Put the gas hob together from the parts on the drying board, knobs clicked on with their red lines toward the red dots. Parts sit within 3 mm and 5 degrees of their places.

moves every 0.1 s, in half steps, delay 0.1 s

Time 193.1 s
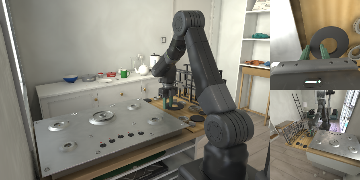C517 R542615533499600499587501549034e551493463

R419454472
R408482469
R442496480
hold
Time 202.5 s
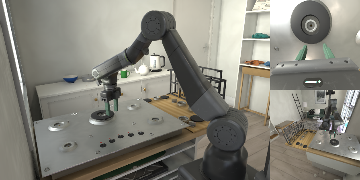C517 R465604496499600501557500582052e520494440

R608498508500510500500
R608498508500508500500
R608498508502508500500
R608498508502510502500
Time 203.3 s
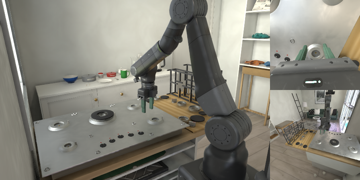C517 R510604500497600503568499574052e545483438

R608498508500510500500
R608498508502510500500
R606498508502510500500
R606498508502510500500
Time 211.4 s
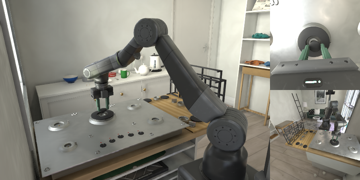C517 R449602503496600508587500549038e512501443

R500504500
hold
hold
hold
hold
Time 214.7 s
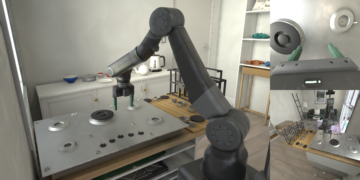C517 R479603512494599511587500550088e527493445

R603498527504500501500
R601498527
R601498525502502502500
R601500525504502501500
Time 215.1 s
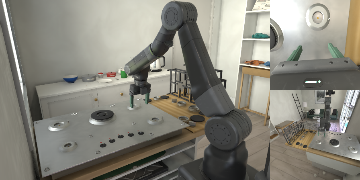C517 R501603518492599513587500549088e538488446

R603498525504500501500
R603498527
R601498527504500501500
R601498527
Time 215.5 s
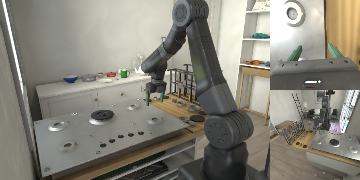C517 R524603525491598515587500549088e548486448

R603498525504500501500
R601500525
R601498525504500499500
R601498527504500501500
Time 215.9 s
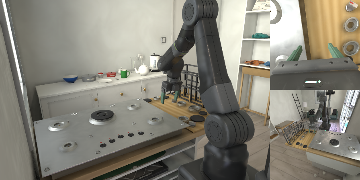C517 R546603531489598518587500549088e557485450

R601498525
R601500525502502502500
R601498527504502501500
R599498525504500499500
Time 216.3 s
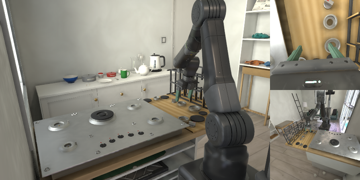C517 R569603537488597520587501549088e567486454

R590502523504500499500
R561518515
R533528507
R512520502
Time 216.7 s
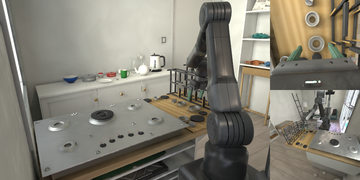C517 R585606542487597522587500549088e575488459

hold
hold
hold
hold
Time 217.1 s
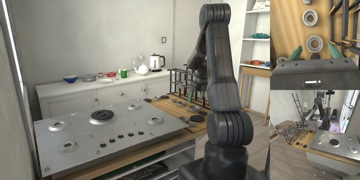C517 R586608542488597522587500549088e575490462

R497498496
R495498495
hold
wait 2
R500516498
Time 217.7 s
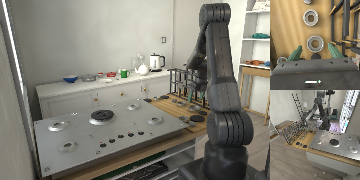C517 R586608542488597522587500549088e575489461

R500534498
R500546498
R500546498
R500540498502500502500
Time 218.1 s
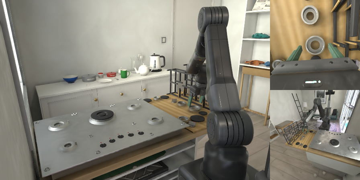C517 R586615542488597522587500549088e575492465

R500532498
R500518498
hold
hold
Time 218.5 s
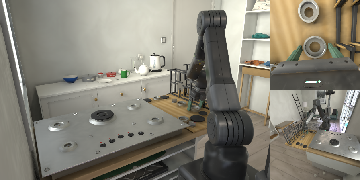C517 R586622542487596523587500549088e576495470

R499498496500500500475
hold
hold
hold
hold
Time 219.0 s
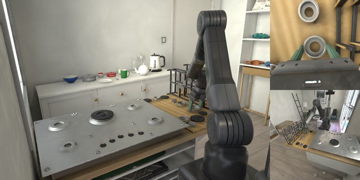C517 R586622542487596523587500549075e576495470

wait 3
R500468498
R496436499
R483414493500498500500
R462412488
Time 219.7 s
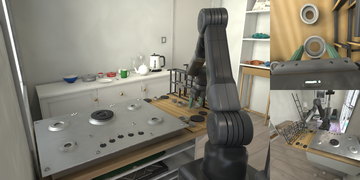C517 R586615542487596523587500549076e575492466

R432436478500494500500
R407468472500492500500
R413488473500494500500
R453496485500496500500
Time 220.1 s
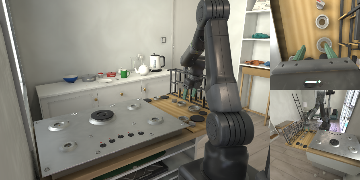C517 R572601538486596522585500552063e570485454

hold
hold
R517494504500502500525
R533490507
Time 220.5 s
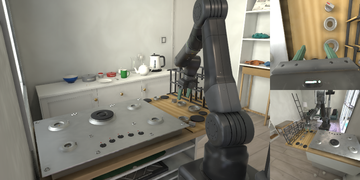C517 R566601536486597522584500554063e567485452

R557492514500504500500
R570498520500506500500
R569514518500506500500
R557526516500504500500
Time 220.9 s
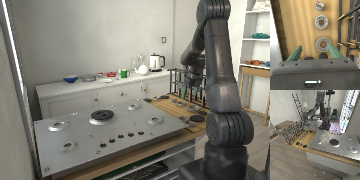C517 R577600540487597522586500551088e572486455

R533534507
R512530502
R502518498
hold
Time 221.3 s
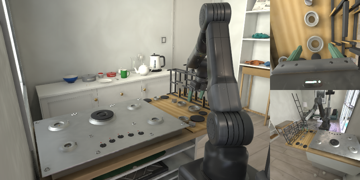C517 R585606542487597522587500550088e575489461

hold
hold
R500516498
R500536498
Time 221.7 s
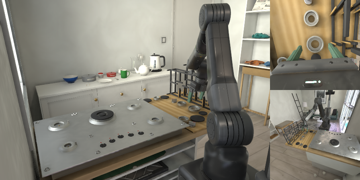C517 R585608542487597523587500550088e575489461

R499546496
R499544496
R499540496
R500532498
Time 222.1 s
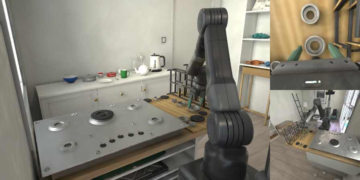C517 R585618542487597522587500550088e575493467

R498518498
hold
hold
R500496498502500500475
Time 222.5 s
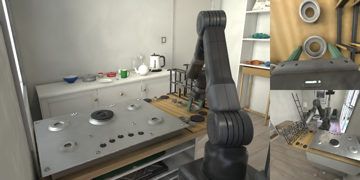C517 R585622542487597522587500550088e575495470

hold
hold
hold
hold
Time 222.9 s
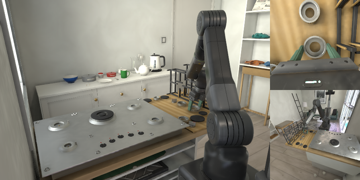C517 R585621542487596523587500550075e575495470

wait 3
R500470498
R497438496
R483416493
R462412488500498500500
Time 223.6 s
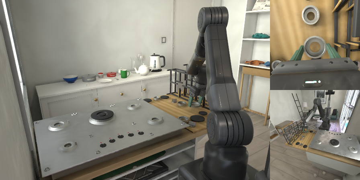C517 R585613542487596523587500550075e575492465

R432434480500494500500
R409466471500492500500
R396488469500492500500
R394496468500492500500
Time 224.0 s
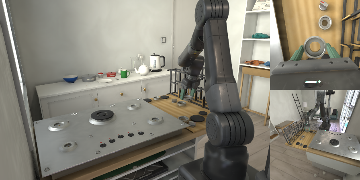C517 R569601537487597523585499553075e569485454

R394498468500492500500
R394498468500492502500
R394498466498492502500
R396498467500490500500
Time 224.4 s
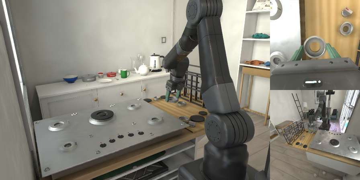C517 R545601530485597522581500558075e561484449

R396498467500490500500
R394498468500492502500
R394498469500492502500
R396500467500492502500
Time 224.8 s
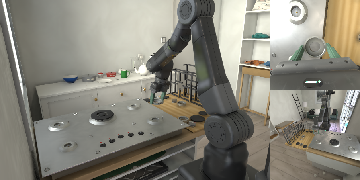C517 R522601524484597521577499563075e552483445

R396500467500492500500
R396498469500492500500
R394496469500490502500
R396498467500490502500
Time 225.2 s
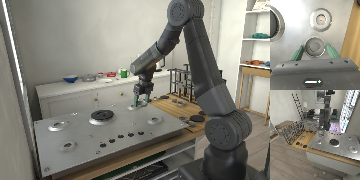C517 R501601517483597520574499567075e543485442

R396498467500492502500
R396498469500492502500
R396498469500492500500
R396498469498492500500
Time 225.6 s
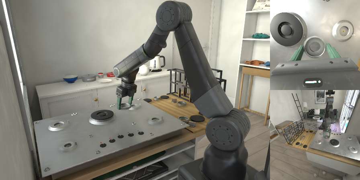C517 R475601510481596519569499573075e532488441

R396498469500492502500
R398498467500492502500
R398496467500490502500
R398496469500490500500
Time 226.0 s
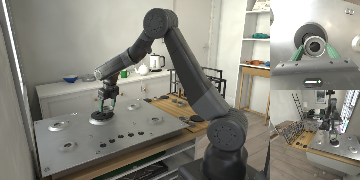C517 R451601503480597517564499577075e521494439

R398498469500492500500
R396498469500492502500
R396498469500492502500
R396498469500492502500
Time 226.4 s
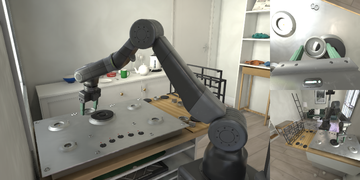C517 R428601496480597516559499581075e508502437

R398498469500492502500
R398498469500492502500
R400500469500492502500
R407504472500492500500
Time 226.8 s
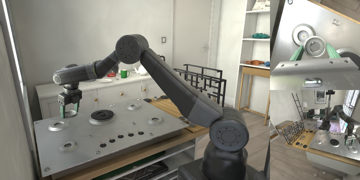C517 R404601489478597515554499584075e495514435

R438520481500494500500
R470532490
R491520497
hold
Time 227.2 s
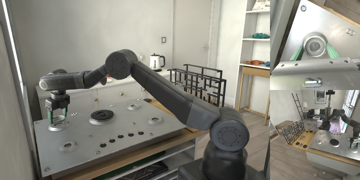C517 R392607485479597514551499586075e485528434

R504498499500500502500
hold
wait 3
R504496499
R506496501
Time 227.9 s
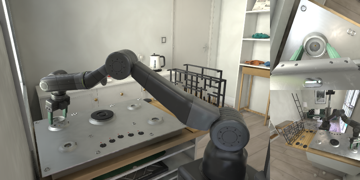C517 R392607486478597514551500586075e485528434

hold
R504496499
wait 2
R502508498
R502518498498498500500
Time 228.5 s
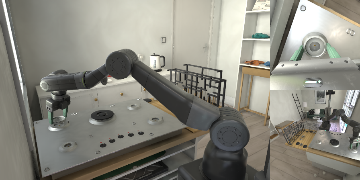C517 R393607486478596514551500586075e485528434

R502520498
R504514499500500500500
R504506499
hold
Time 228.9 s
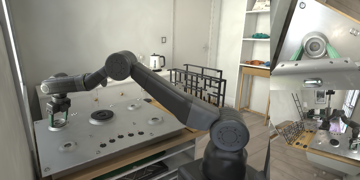C517 R393611486478597513551500586075e484529435

hold
R502498500500500500511
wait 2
R504498497
hold
